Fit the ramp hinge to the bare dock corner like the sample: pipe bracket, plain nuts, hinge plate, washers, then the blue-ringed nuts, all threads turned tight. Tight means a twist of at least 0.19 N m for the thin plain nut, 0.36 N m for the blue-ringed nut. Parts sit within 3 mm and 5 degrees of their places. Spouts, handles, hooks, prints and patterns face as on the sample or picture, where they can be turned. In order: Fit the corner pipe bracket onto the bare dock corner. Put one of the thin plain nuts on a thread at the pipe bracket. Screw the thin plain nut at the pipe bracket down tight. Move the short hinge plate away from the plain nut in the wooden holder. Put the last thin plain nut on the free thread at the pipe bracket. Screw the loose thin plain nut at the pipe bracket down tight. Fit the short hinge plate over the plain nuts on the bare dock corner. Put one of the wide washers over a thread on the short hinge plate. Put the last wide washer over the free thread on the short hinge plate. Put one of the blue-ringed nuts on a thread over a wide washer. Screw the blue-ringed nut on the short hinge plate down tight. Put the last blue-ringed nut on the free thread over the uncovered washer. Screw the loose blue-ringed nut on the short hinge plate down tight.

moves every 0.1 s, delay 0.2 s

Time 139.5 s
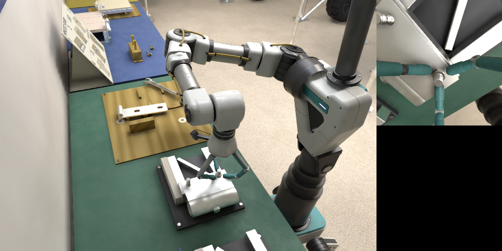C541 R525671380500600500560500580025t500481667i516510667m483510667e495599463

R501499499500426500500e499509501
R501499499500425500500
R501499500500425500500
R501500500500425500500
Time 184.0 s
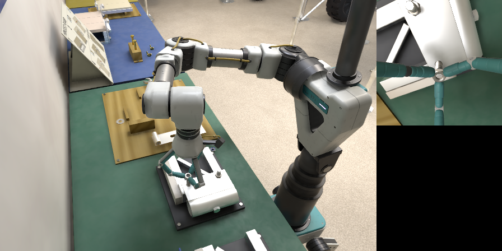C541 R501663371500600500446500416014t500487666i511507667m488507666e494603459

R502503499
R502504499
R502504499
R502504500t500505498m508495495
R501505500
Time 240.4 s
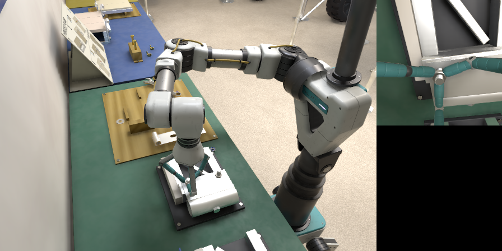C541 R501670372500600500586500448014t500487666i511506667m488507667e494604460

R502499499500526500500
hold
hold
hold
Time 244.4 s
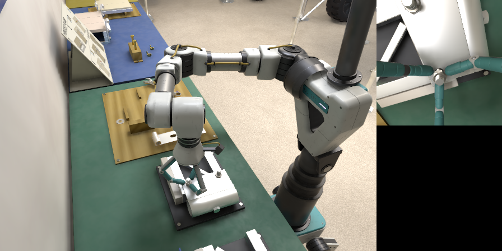C541 R501670372500600500445500417018t500485667i513508667m487508668e494610460

R501499500500567500500t500501499i498499498m503498498
R501499500500572500500t500504497i494497496m508496496
R500499500501574500500t500507495i490495494m511494494
R501499499501575500500m509494495
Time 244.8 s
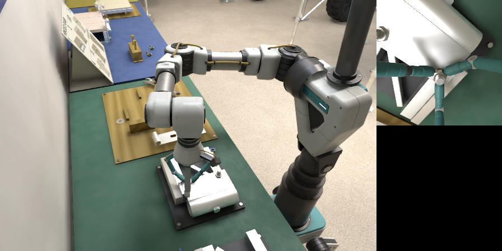C541 R501670372500600500403500476016t500486667i513507667m488508667e494608460

R501499500500575500500
R501499500500575501500
R501498500500574501500
R501498500500574501500
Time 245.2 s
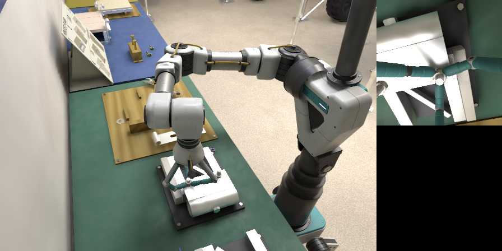C541 R501670372500600500421500561014t500487666i512507667m488507667e494608460

R501498500500574500500e500496503
R501499500499575500500
R501499500500575500500
R502498500500575501500
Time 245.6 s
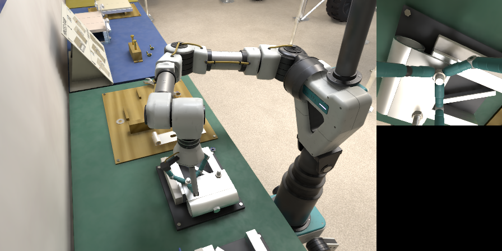C541 R501670372500600500498500600014t500487666i512506667m488507667e494607460

R502498500500574500500
R502498500500574500500
R502499500500574500500
R502499500500575500500
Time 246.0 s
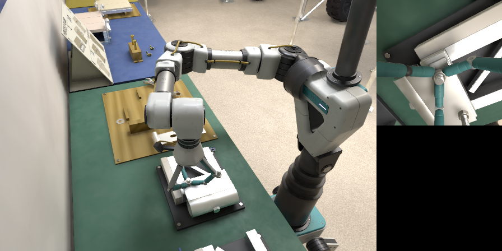C541 R501670372500600500577500564014t500487667i512506667m488507667e494606460

R502499500500575501500
R502498500500575501500e500496502
R502498500500574501500
R502498499500574500500
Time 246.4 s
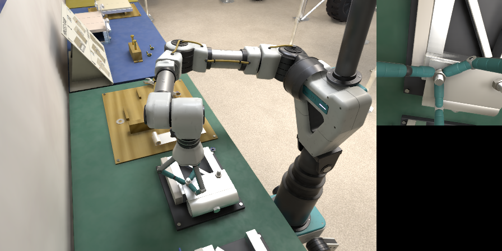C541 R501671372500600500598500479014t500487666i511507667m488507667e494605460

R502498499500570500500
R502498499500550500500t500507496i492495495m509496496
hold
hold
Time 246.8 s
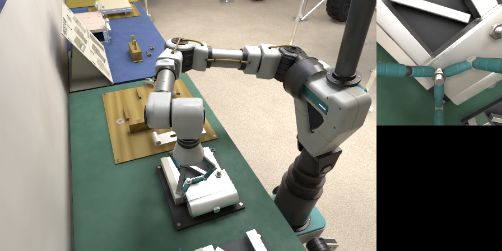C541 R501671372500600500552500415014t500487666i511507667m488507667e494604460

hold
hold
R501498500500497500500t500505497i494497497m507497497
R501498500500492500500t500502499i498499499m502499499
R501499500500477500500t500499500i501500500m499500500
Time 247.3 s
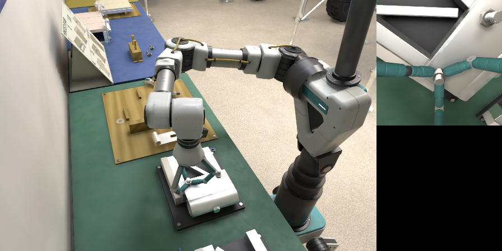C541 R501671372500600500546500411014t500487666i512506667m488507667e494604460

R502499499500460501500t500498500i501500500m499501500e500500501
R502499499500443500500t500498500i502500500m499501500
R501499499500433500500t500498500i502501500m499501500
R501499499500428500500t500497500i503501500m498502500
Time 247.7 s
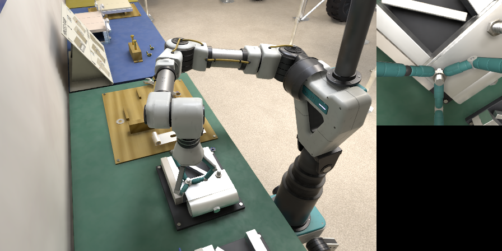C541 R501670372500600500572500430018t500485667i513507667m486508668e494604460

R501499499500426500500m498502499
R501499500500425501500i501501499
R501499500500425501500i501501500m499500500
R501499500500425500500
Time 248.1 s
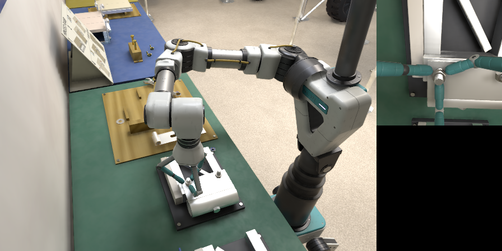C541 R501670372500600500600500509024t500482667i516508667m484510667e494605460

R501499499500426500500
R501499499500426500500t500500501
R501499499500426500500e500501501
R502499500500425500500
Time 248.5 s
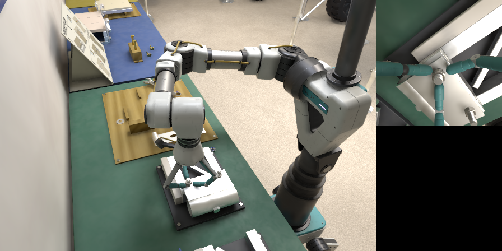C541 R501670372500600500555500583025t500481667i516509667m483510668e494607460

R502499499500425500500
R502499499500425500500
R501499499500426500500
R501499500500426500500
